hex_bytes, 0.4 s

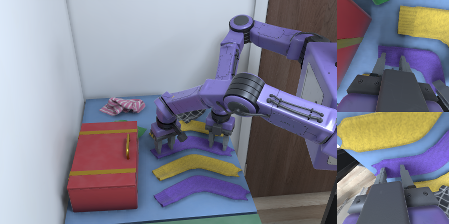R 169 867 1035, 0 100 1, -92 -1 39, 40. L -30 865 1022, -8 98 16, 89 0 46, 40. Base. Camera 890, -1 57 82, 100 2 0

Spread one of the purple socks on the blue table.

8087FA8678008008009307E97F585A800800800930800800800
